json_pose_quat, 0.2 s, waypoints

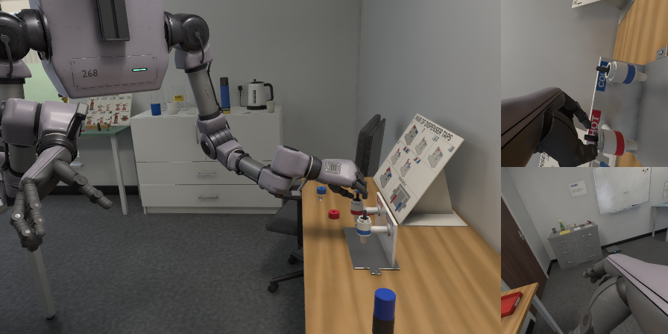R 455 -211 290, 68 29 -67, 38 -93 -2, 96, tips 15 -12 123, 26 105 124, 5 106 125, -16 106 122, -40 102 103. L 440 493 133, 2 73 -68, -91 -27 -32, 13, tips 15 -26 125, 22 -65 126, 5 -43 73, -11 -40 65, -27 -38 59. Base. Camera 1054 -288 525, -78 55 -30, 58 81 -5
{"right": {"position": [0.455, -0.211, 0.290], "rotation": [0.088, -0.897, -0.170, -0.398], "gripper": 0.096, "thumb": [0.015, -0.012, 0.123], "index": [0.026, 0.105, 0.124], "middle": [0.005, 0.106, 0.125], "ring": [-0.016, 0.106, 0.122], "little": [-0.040, 0.102, 0.103]}, "left": {"position": [0.440, 0.493, 0.133], "rotation": [0.342, -0.771, 0.496, 0.206], "gripper": 0.013, "thumb": [0.015, -0.026, 0.125], "index": [0.022, -0.065, 0.126], "middle": [0.005, -0.043, 0.073], "ring": [-0.011, -0.040, 0.065], "little": [-0.027, -0.038, 0.059]}, "base": [0.000, 0.000, 0.000]}

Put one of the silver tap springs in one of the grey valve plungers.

{"right": {"position": [0.455, -0.211, 0.289]}, "left": {"position": [0.436, 0.486, 0.143], "gripper": 0.016, "thumb": [0.015, -0.024, 0.124], "index": [0.022, -0.068, 0.125], "ring": [-0.011, -0.040, 0.066], "little": [-0.027, -0.038, 0.058]}}
